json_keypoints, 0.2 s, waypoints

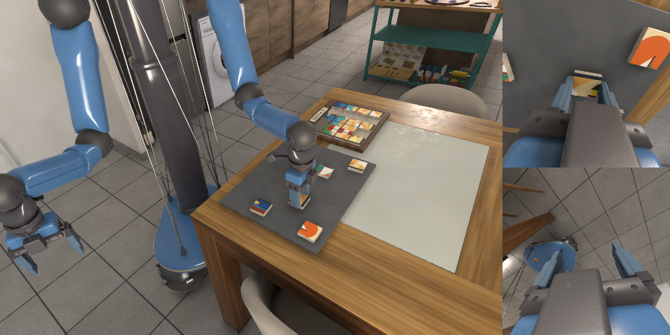R 446 -457 854, 0 0 -100, 0 -100 0, 94. L 557 188 794, 0 0 -100, 43 -90 0, 49. Base. Camera 1068 -208 1452, -69 33 -64, 49 87 -8
{"right": {"points": [445.6, -457.3, 974.5, 445.5, -400.3, 854.5, 445.5, -514.3, 854.5]}, "left": {"points": [556.8, 188.4, 913.7, 572.1, 156.8, 793.9, 542.0, 219.2, 793.6]}, "base": [0.0, 0.0, 0.000]}

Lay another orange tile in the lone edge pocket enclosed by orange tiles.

{"right": {"points": [445.4, -457.1, 974.7, 445.4, -400.1, 854.7, 445.4, -514.1, 854.7]}, "left": {"points": [551.3, 203.6, 928.4, 565.7, 173.5, 808.5, 537.1, 232.8, 808.2]}}
